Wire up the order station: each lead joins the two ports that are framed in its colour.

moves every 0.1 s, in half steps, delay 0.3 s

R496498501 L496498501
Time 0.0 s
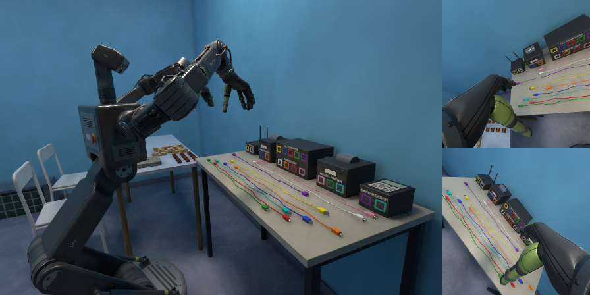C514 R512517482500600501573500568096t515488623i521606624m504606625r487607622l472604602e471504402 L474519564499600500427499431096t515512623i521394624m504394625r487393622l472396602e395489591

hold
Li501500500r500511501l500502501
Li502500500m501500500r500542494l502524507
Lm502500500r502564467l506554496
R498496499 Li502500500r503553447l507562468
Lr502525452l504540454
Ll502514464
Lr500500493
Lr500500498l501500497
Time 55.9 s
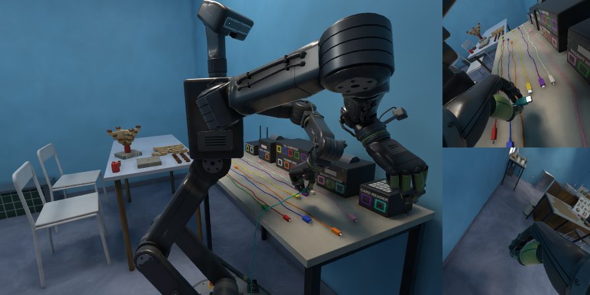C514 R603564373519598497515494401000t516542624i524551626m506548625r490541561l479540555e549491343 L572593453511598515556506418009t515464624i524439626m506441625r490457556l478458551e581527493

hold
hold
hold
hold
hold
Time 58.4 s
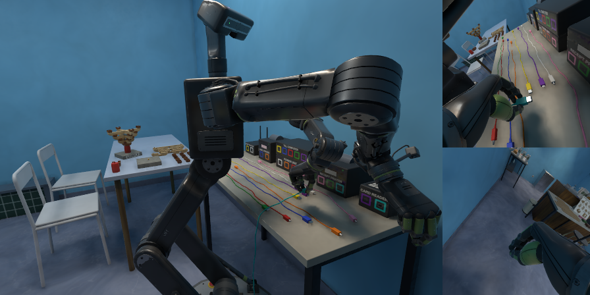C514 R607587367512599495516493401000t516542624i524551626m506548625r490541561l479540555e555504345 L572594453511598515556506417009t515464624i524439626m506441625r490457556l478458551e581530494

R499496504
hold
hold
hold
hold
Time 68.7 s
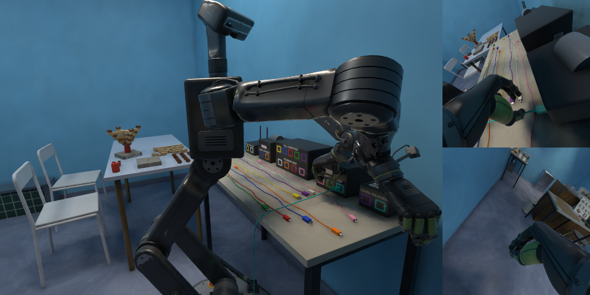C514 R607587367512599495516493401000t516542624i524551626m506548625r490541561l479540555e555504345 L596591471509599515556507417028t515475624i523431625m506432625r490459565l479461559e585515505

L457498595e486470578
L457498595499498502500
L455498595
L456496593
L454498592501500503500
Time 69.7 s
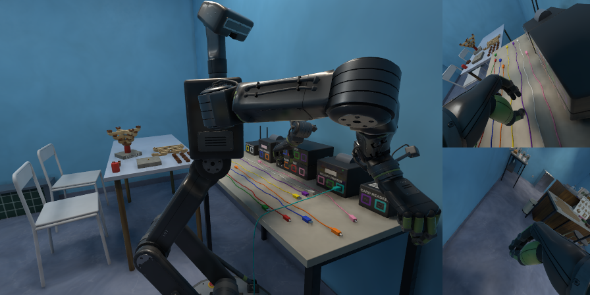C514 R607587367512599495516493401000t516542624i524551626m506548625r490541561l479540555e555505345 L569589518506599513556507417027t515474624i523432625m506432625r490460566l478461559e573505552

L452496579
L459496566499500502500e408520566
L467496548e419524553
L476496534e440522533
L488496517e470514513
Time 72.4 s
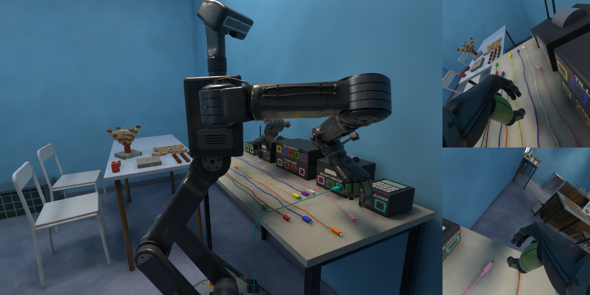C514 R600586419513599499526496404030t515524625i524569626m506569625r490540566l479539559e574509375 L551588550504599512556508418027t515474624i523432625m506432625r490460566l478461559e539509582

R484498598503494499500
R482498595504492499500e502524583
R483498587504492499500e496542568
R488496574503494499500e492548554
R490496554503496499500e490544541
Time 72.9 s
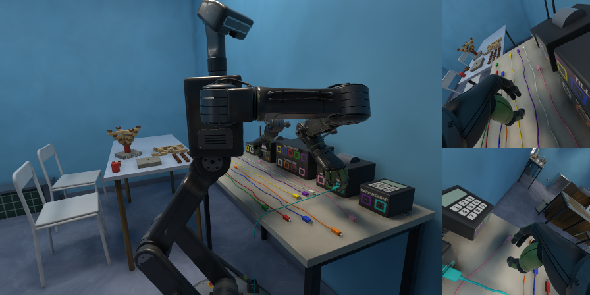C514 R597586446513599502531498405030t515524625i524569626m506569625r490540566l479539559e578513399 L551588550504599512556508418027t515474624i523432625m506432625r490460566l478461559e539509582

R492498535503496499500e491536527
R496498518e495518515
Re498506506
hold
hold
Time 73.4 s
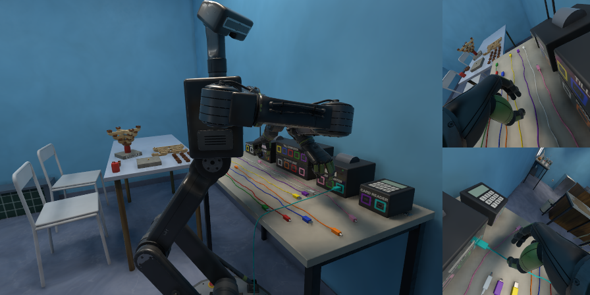C514 R594586463513599505536500407030t515524625i524569626m506569625r490540566l479539559e576524412 L551588550504599512556508418027t515474624i523432625m506432625r490460566l478461559e539509582

hold
hold
R497500497
R497500495
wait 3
R504510501e496516505
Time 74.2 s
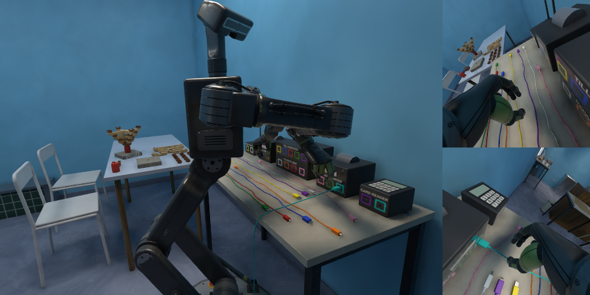C514 R594587463513599505536500407030t515524625i524569626m506569625r490540566l479539559e576525412 L551588550504599512556508418027t515474624i523432625m506432625r490460566l478461559e539509582

R511526506e492534506
R518542508501500503500e488544511
R520550509e485548514
R513546506e485540512
R504538501e489526507
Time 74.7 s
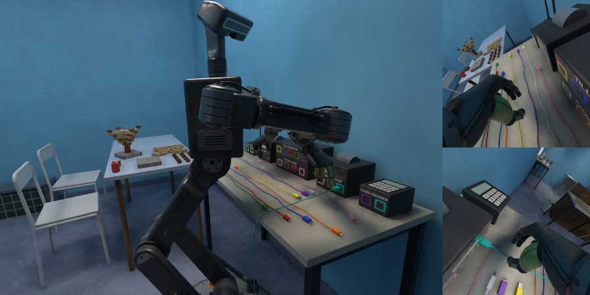C514 R596591464513599505536500407030t515524625i524569626m506569625r490540566l479539559e575528412 L551588550504599512556508418027t515474624i523432625m506432625r490460566l478461559e538509583

R500530500e491520508
R498526499e490524505
R499518497e490524503
R499512497e493518502
Re496510501
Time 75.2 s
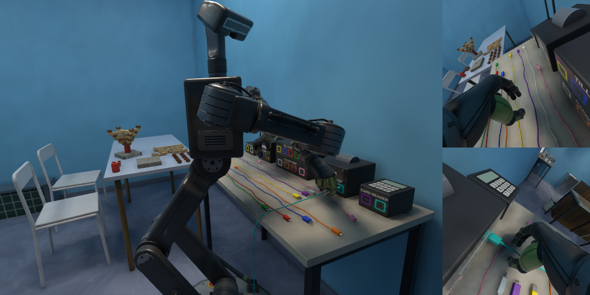C514 R599603465512599505536500407030t515524625i524569626m506569625r490540566l479539559e572538415 L551588550504599512556508418027t515474624i523432625m506432625r490460566l478461559e538509583

hold
hold
Rt500507500i500494500m500495500
hold
Ri500494500m500495500
Rt500505500i500494500m500495500
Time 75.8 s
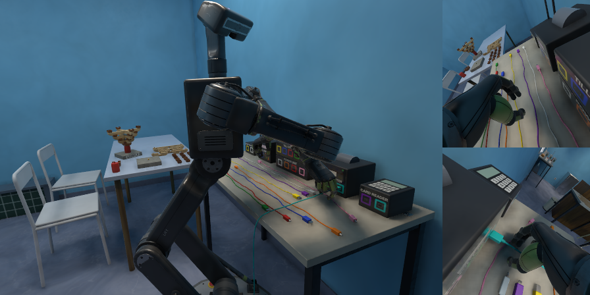C514 R599605465512599505536500407030t515524625i524569626m506569625r490540566l479539559e570542415 L551588550504599512556508418027t515474624i523432625m506432625r490460566l478461559e538509583

Rt500505500i500494500m500495500
Rt500505500i500494500m500495500
Rt500506500i500493500m500494500
Rt500506500i500493500m500495500
Rt500506500i500494500m500494500
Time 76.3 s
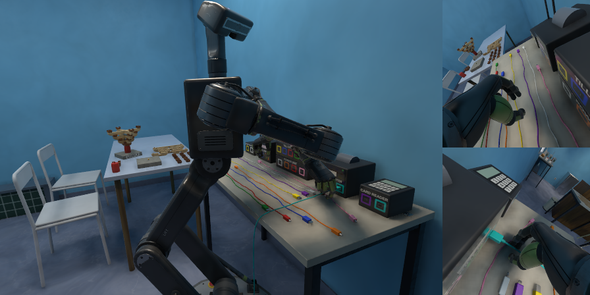C514 R599605465512599505536500407013t515533625i524560626m506562626r490540566l479539559e570542415 L551588550504599512556508418027t515474624i523432625m506432625r490460566l478461559e538509583

Rt500506499i500496499m500494499
R497498497t500504499i499497499m500498499
R485494489t500507497i499495498m500498498r500500499l500500499
R467490478500498500500t500509497i498494498m499497498r500500497l500500497
R450486468
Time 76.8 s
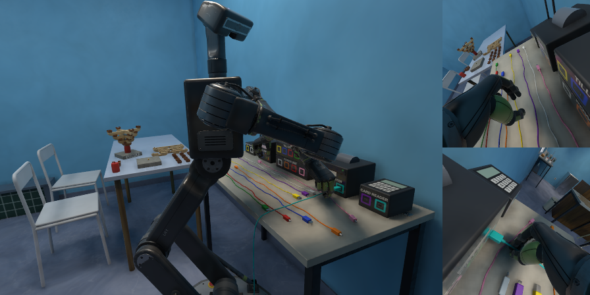C514 R599605465512599505536500407000t515541625i524552626m506553625r490540566l479539559e570542415 L551588550504599512556508418027t515474624i523432625m506432625r490460566l478461559e538509583

R438482460500498500500r500500497e505496460
R433482456500496500500r500500497l501501498e513476462
R431482454500496500500l501501498e515466467
R435482448500496500500r500500497l501501498e513468468
R439484443r500500497l500500498e511468468
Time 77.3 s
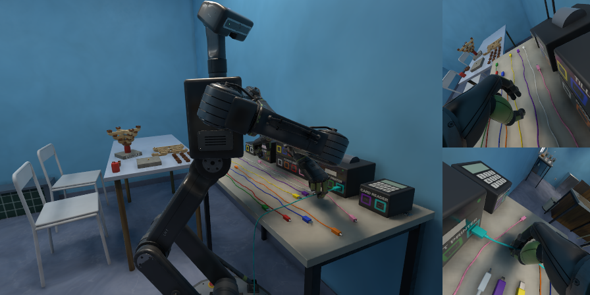C514 R589603459512599506538500407000t515543624i523551626m506552624r490540563l479539556e571542407 L551588550504599512556508418027t515474624i523432625m506432625r490460566l478461559e538509583

R447488438499498502500l500500498e511464468
R455492432r500501497l500500498e512454466
R464496425l500501498e510446465
R474498420e506446458
R479500419r500501499e498464449
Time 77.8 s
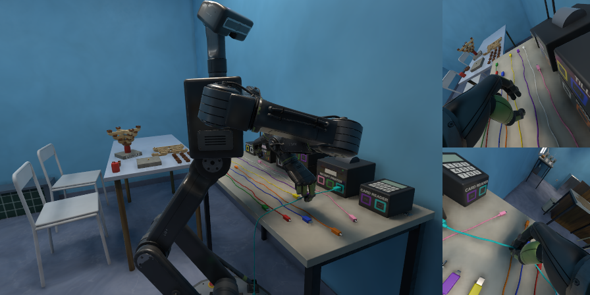C514 R573598445513599506541500409000t515543624i523551626m506552624r490540559l479540553e575533397 L551588550504599512556508418027t515474624i523432625m506432625r490460566l478461559e538509583

R481500420497502501500t501508497l500501499
R481502420r499501499
R481502418500502500500r499501499
R481500418r499502499
R483500418
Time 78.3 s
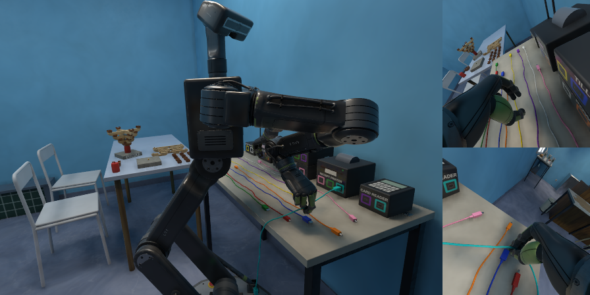C514 R565598424513599506540500409000t515543624i523550626m506552624r490541557l478541551e575522384 L551588550504599512556508418027t515474624i523432625m506432625r490460566l478461559e538509583

R483500418i499495498
R489500420e454486419
R513494430
R538488443
R558482460498498499500e460468449
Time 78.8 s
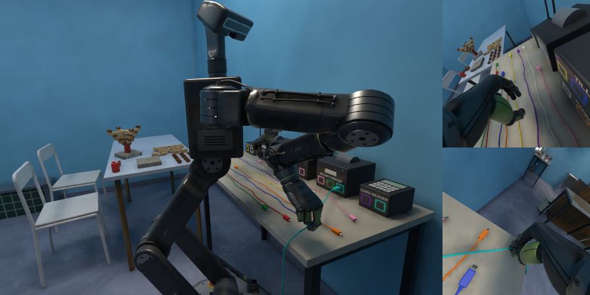C514 R561599402513599506540501408000t515543624i523550625m506552624r490543556l478542551e568517363 L551588550504599512556508418027t515474624i523432625m506432625r490460566l478461559e538509583

R568476472e459484452
R575466479e463488460
R578458486
R576448494
R571440501
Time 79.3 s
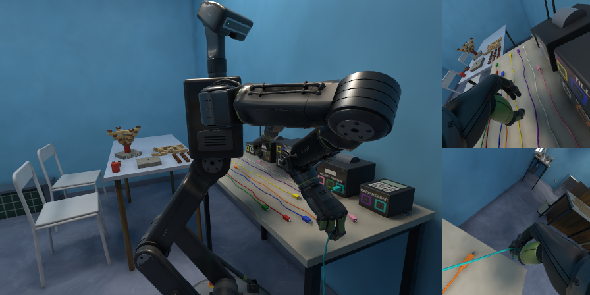C514 R572596388512599506540501409000t514544624i524549625m506551624r490543556l478542551e556510346 L551588550504599512556508418027t515474624i523432625m506432625r490460566l478461559e538509583

R564430511501502498500
R557422519501504498500
R549418525498504499500
R540416532498504499500e518446534
R524416540500506500500e518440540
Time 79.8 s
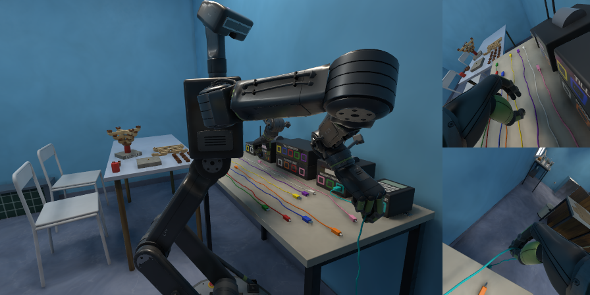C514 R592581387512599506540501408000t515544623i523549625m506551624r490543556l478542551e554501344 L551588550504599512556508418027t515474624i523432625m506432625r490460566l478461559e538509583

R509416547500508500500e518446542
R494418555501508498500
R482424559500506500500
R475426561500506500500e507432561
R473428562500508500500e495410572
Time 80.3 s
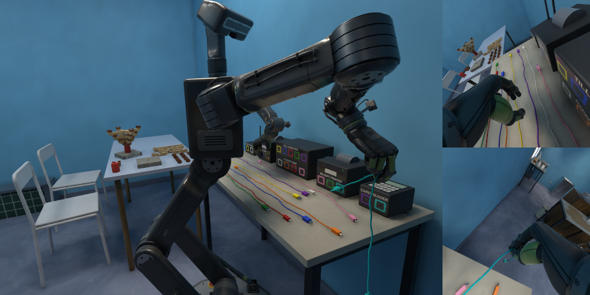C514 R601559398513599505535501406000t515544623i523549625m506551624r490543556l478542551e558487354 L551588550504599512556508418027t515474624i523432625m506432625r490460566l478461559e538509583

R469434566500508500500e493422571
R468442569500506500500e490434575
R469454568502506501500e493448571
R471462566e489456570
R471468566500504500500e486458573
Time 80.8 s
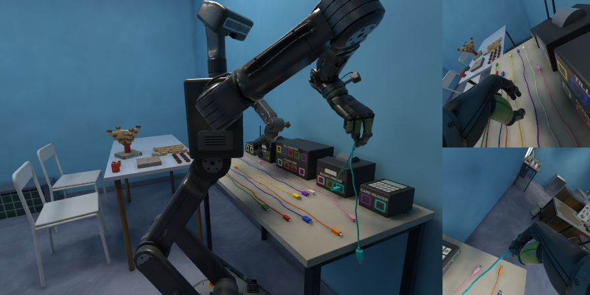C514 R595539416513599504529500404000t515544623i523549625m506552624r490543556l478542551e559469370 L551588550504599512556508418027t515474624i523432625m506432625r490460566l478461559e538509583

R469474566500504500500e491470571
R471478562502504501500e497484560
R476482553
R481486538500502500500
R485490525
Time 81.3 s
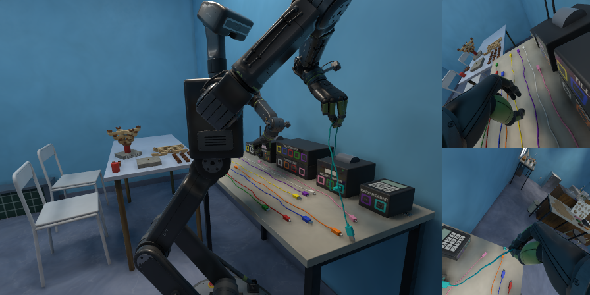C514 R587529435514599504524500403000t515544623i523549625m506552624r490543556l478542551e556456391 L551588550504599512556508418027t515474624i523432625m506432625r490460566l478461559e538509583

R492494512
hold
R499498497502500501500
hold
hold
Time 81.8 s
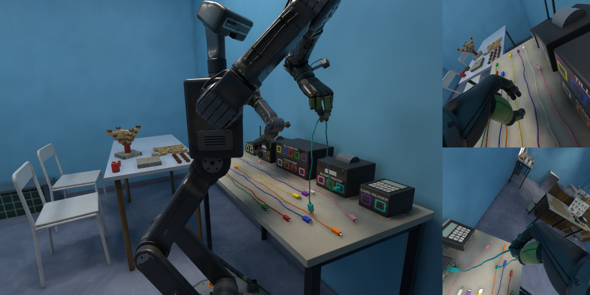C514 R583526445513599504522500403000t515544623i523549625m506552624r490543556l478542551e556455400 L551588550504599512556508418027t515474624i523432625m506432625r490460566l478461559e538509583

hold
hold
R506496487
R517494476500498500500
R527492463500496500500
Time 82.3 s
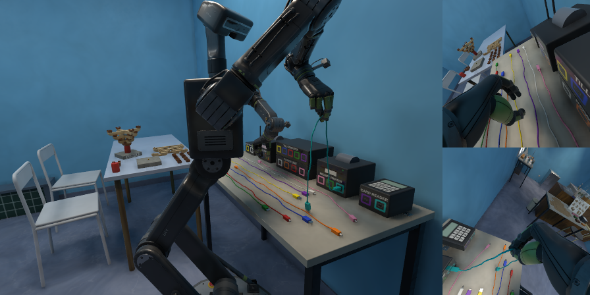C514 R583526445513599504522501403000t515544623i523549625m506552624r490543556l478542551e556455399 L551588550504599512556508418027t515474624i523432625m506432625r490460566l478461559e538509583

R535490453499494497500
R539492448499494497500
R538494450
R535494453500496500500
R532494456501496498500
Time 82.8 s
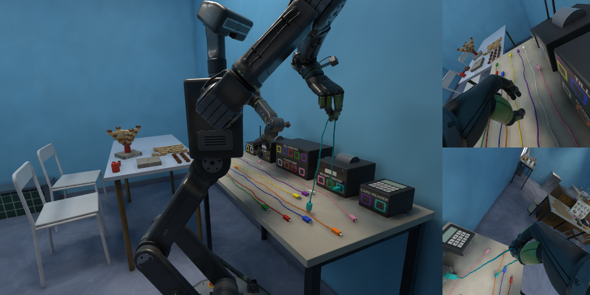C514 R590525438513599504525501403000t515544623i523549625m506552624r490543556l478542551e556456392 L551588550504599512556508418027t515474624i523432625m506432625r490460566l478461559e538509583

R531496458501496498500
R529498457499496497500e496504475
R525496462499496497500
R522496465
R518494472501498498500
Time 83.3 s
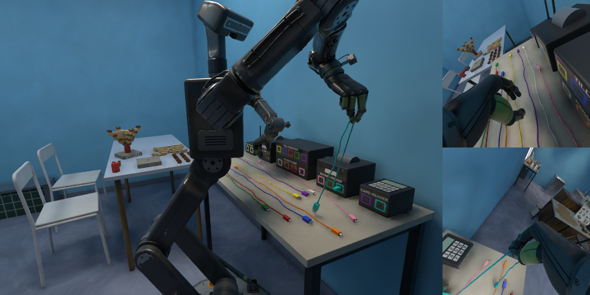C514 R600526426512599505530501404000t515542624i523548625m506551624r490543556l478542551e557459382 L551588550504599512556508418027t515474624i523432625m506432625r490460566l478461559e538509583

R511494480
R503498491
R495504503
R485510518
R480516535
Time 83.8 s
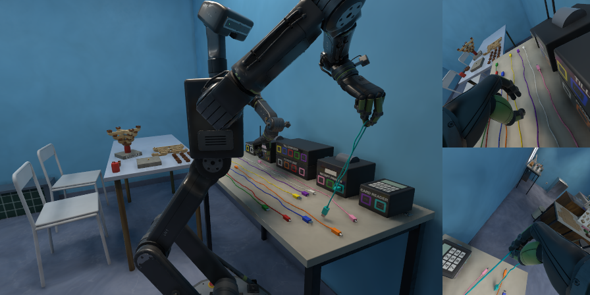C514 R606528420512599505533501405000t514540625i523547624m505550624r490543556l478542551e556461377 L551588550504599512556508418027t515474624i523432625m506432625r490460566l478461559e538509583

R475520549
R471526556
R467528554
R464530549
R459538547502498501500
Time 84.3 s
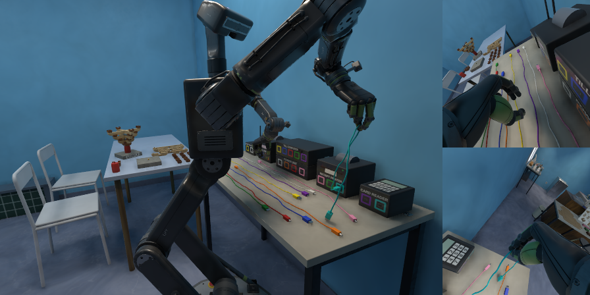C514 R603532426513599505532500405000t515543624i523548625m506550624r490543556l478542551e559462383 L551588550504599512556508418027t515474624i523432625m506432625r490460566l478461559e538509583

R452546549502496501500e514510553
R446552547500494500500e512512557
R444556540500494500500e516522552
R443558531e529548533
R440560520502496501500e542576519
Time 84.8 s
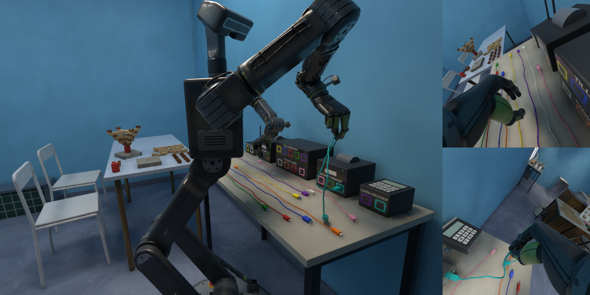C514 R593542441513599505533500406000t515543624i523548625m506551624r490543556l478542551e563464397 L551588550504599512556508418027t515474624i523432625m506432625r490460566l478461559e538509583

R437562504e546596507
R436562491e540600501
R435564480502498501500e533608496
R437562474e526610492
R441560467500498500500e515594494
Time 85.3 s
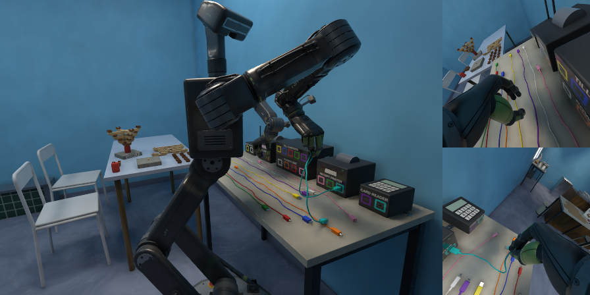C514 R577559449513599505537500407000t515543624i523548625m506551624r490543556l478542551e572480405 L551588550504599512556508418027t515474624i523432625m506432625r490460566l478461559e539509582

R446560461500496500500e506572496
R456556456e502542494
R464550452500500500500e503520492
R471548450e503512492
R476546445e498518487
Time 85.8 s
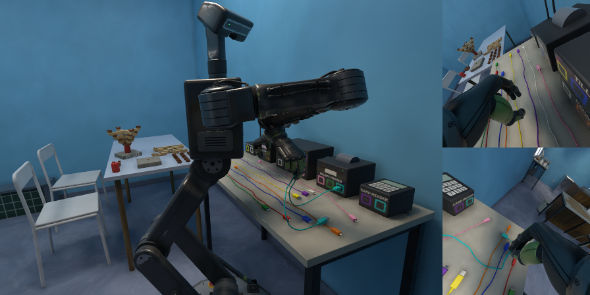C514 R561577441513599506539500408000t515543624i523549625m506551624r490543556l478542551e578506403 L551588550504599512556508418027t515474624i523432625m506432625r490460566l478461559e538510583

R479546444
R479544444
R481538449e497536465
R483534456e496534469
R487524468e496524480
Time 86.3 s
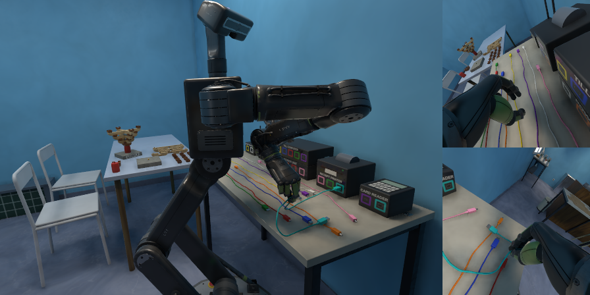C514 R554591427513599505539500408000t515543624i523549625m506551624r490543556l478542551e578512399 L551588550504599512556508418027t515474624i523432625m506432625r490460566l478461559e538510583

R491516478t501508498m501500500
R494508487t501498500i501506502m501508502r500499502l500499501
Rt500480501i502522502m501521502r500498506l501498506
Rt500468500i501530501m501531501r501497507
Rt500470500i501528499m500526500r500498508l501498507
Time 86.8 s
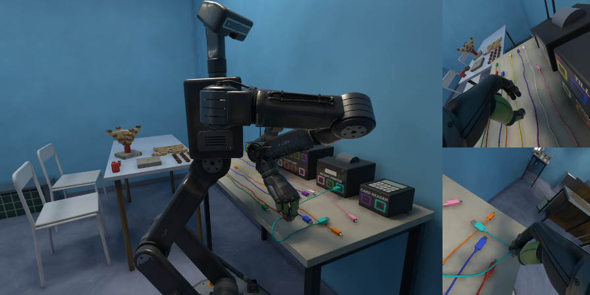C514 R550599417513599505539500408000t515543624i523549625m506551624r490543556l478542551e577520392 L551588550504599512556508418027t515474624i523432625m506432625r490460566l478461559e538510583

Ri499518498
Rr500500502
Rr500500501l500500501
hold
Rr500500501
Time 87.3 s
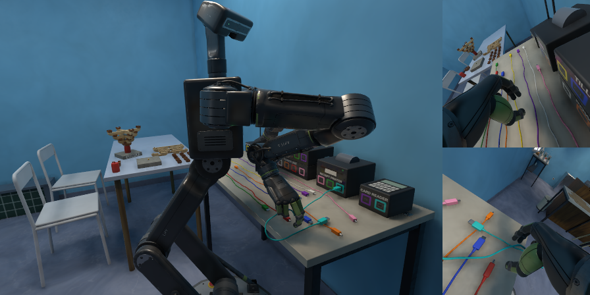C514 R550600417513599505539500408055t515512625i525581626m507583625r490540565l479539558e577520392 L551588550504599512556508418027t515474624i523432625m506432625r490460566l478461559e538509583

hold
hold
R498490499t500513500i500488500m500488500
R500478500
R511462506500502500500t500512500i500488500m500488500
R523454512500504500500t500509500
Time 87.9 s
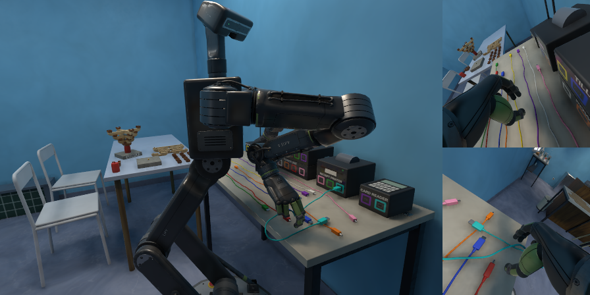C514 R550599417513599505539499408059t515510624i524584625m507584625r490540566l479539559e577520392 L551588550504599512556508418027t515474624i523432625m506432625r490460566l478461559e538509583

R546458507500510500500t500502500i500495500m500495500
R568470498500514500500t500503500m500496500
R575492496500516500500i500499500m500498500
R566512499500514500500t500507499i499497500m500497499r500501498l500500498
R546524501501510498500t500502500i500499500m500498500r500501500l501500500
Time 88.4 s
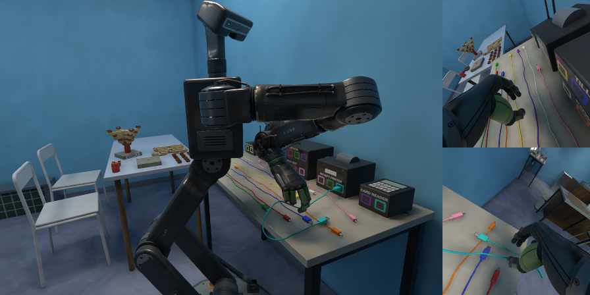C514 R558590419513599505534500406030t515524624i524569625m507569625r490540566l479539559e577511389 L551588550504599512556508418027t515474624i523432625m506432625r490460566l478461559e538509583

R525526500501506498500t500505499i499496500m500496499r500500499l500500499
R509514499t500498500i500501500m500501500r500500501l500500501
Ri500501500
Rr500500501
hold
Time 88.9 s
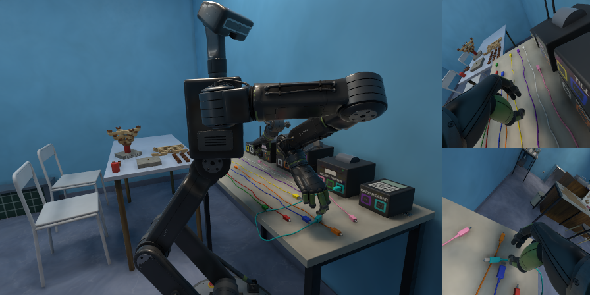C514 R571594419514599503524500403021t515529624i523566625m507565625r490541565l479539559e576508383 L551588550504599512556508418027t515474624i523432625m506432625r490460566l478461559e538510583

R498500499t500504500i500495500m500496500
R502504501507498504500
R506508502514496509500m500496500
R510510501521492511500t500503500m500499500
R512516502526488515500t500501500m500499500
R514518503528486516500t500502500i500498500m500499500r500500499
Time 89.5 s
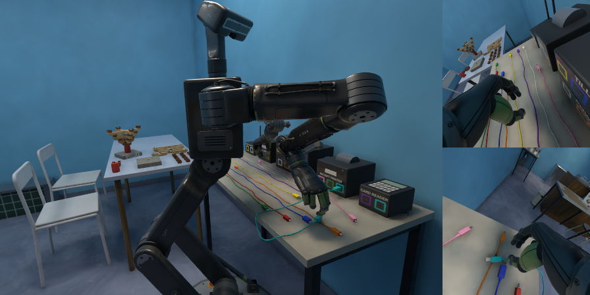C514 R572595419512599505525502403020t515529624i524564625m507565625r490540566l478539559e576509382 L551588550504599512556508418027t515474624i523432625m506432625r490460566l478461559e538510583

R514518503528488516500t500499500i501500500m500501500r500499500
R511518504525490515500i500501500m500499500r500499500
R508518503518492510500t500499500i500501500r500500501
R502516501511496504500m500499500
R501516498
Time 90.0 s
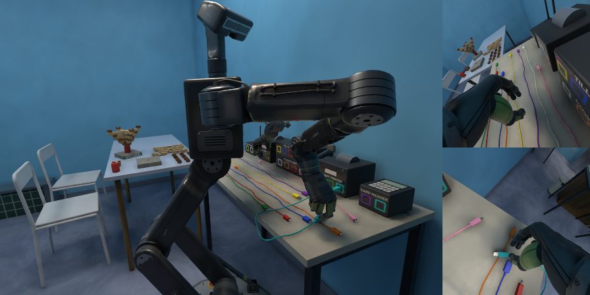C514 R575599421497596529532529410015t515532624i524561625m507563625r490540566l478539559e570509367 L551588550504599512556508418027t515474624i523432625m506432625r490460566l478461559e538510583

R499514497500500500500
R498512499
R498508499
R499504497
R499502497
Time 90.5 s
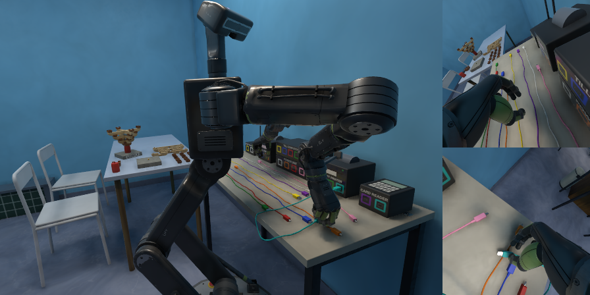C514 R576604422491592538534538414016t515531624i524562625m507562625r490540567l478539559e568512362 L551588550504599512556508418027t515474624i523432625m506432625r490460566l478461559e538510583

hold
Rt501502500
hold
hold
R496500501t501503500
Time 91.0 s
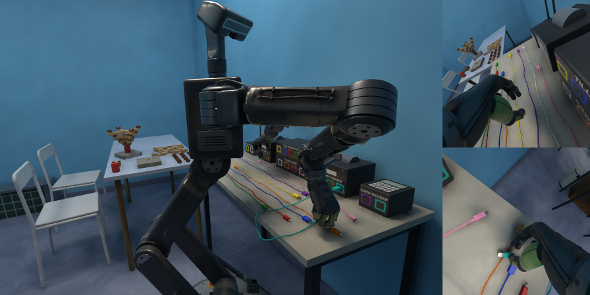C514 R576605422491592538534538414018t514530624i524562625m507562625r490540567l478539559e568513363 L551588550504599512556508418027t515474624i523432625m506432625r490460566l478461559e538510583

R494502504
R494502506t501503500
R494502506
R491502508t501502500
R491502508
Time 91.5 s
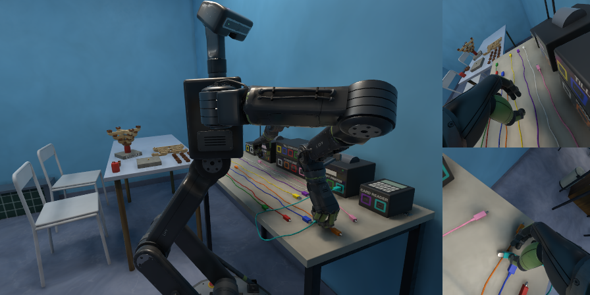C514 R576606422491592538534538414017t514531625i524562625m507562625r490540567l478539559e569513363 L551588550504599512556508418027t515474624i523432625m506432625r490460566l478461559e538509583

R491504508498500499500t501501500
R491504508497500497500
R491504508491500495500t501501500
R491504508486500491500
R490504509481500487500e522508558
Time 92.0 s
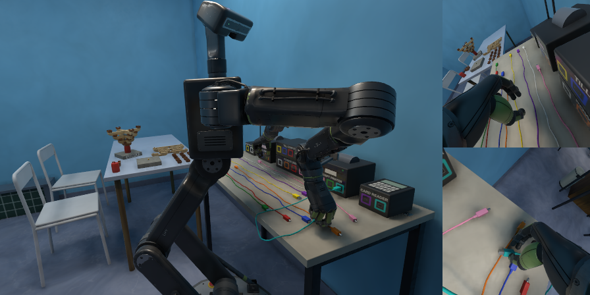C514 R574606424492592537534538414015t515532625i524562625m507562625r490540567l478539559e570514365 L551588550504599512556508418027t515474624i523432625m506432625r490460566l478461559e538510583

R490502509478500484500
R490502509475500481500t500500499e517528567
R490504509473500480500e512544559
R493504508478500484500
R494504504485500489500m500500501
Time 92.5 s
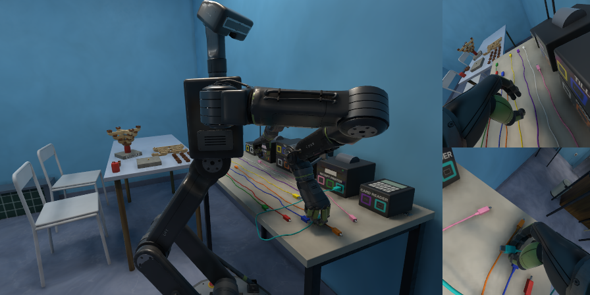C514 R573607426501597523537521410015t516532625i524562625m507562625r490540567l478539559e574516378 L551588550504599512556508418027t515474624i523432625m506432625r490460566l478461559e538509583

R496502501492502493500t499499500
Rt500502500i500498500r500500499
Rt500507498i499496499m500498499r500500497l501500498
Rt501511497i499494498m499496498
Rt501516495i499492497m499493497r500500497l501500497
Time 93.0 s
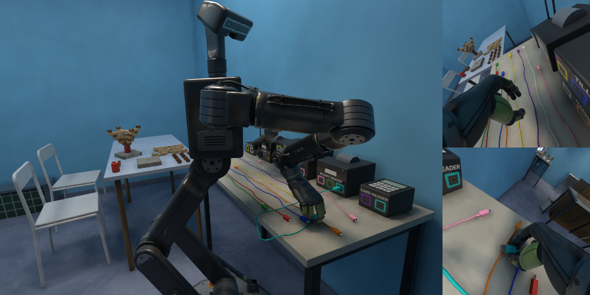C514 R572608427514599505538499407015t515532624i524562625m507562625r490540567l478539559e576523390 L551588550504599512556508418027t515474624i523432625m506432625r490460566l478461559e538509583

Rt502522492i498489496m499490496r500500497
Ri498489496r500500497l501500497
Rt503521491i498488496r500500497
R498500499t503522491m500491496r500500497l500500498
Rl500500498
